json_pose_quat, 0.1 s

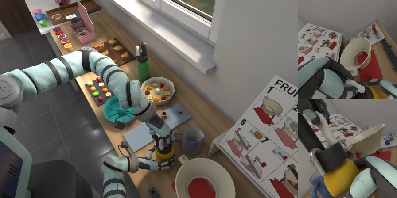R 486 126 896, 79 57 -25, 58 -81 0, 60, tips 13 4 104, 18 76 105, 3 77 105. L 470 105 1024, 0 0 -100, -77 64 0, 14, tips 13 -25 104, 18 -51 106, 3 -51 105. Base. Camera 407 -190 1594, 8 65 -76, 98 -21 -7
{"right": {"position": [0.486, 0.126, 0.896], "rotation": [0.188, -0.751, -0.242, -0.585], "gripper": 0.060, "thumb": [0.013, 0.004, 0.104], "index": [0.018, 0.076, 0.105], "middle": [0.003, 0.077, 0.105]}, "left": {"position": [0.470, 0.105, 1.024], "rotation": [0.000, 0.426, -0.905, 0.001], "gripper": 0.014, "thumb": [0.013, -0.025, 0.104], "index": [0.018, -0.051, 0.106], "middle": [0.003, -0.051, 0.105]}, "base": [0.000, 0.000, 0.000]}

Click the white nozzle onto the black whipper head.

{"right": {"gripper": 0.045, "thumb": [0.015, 0.045, 0.094], "index": [0.017, 0.047, 0.102], "middle": [0.003, 0.061, 0.103]}, "left": {"position": [0.470, 0.106, 1.026], "gripper": 0.010, "thumb": [0.013, -0.027, 0.104], "index": [0.017, -0.050, 0.105], "middle": [0.003, -0.050, 0.105]}}
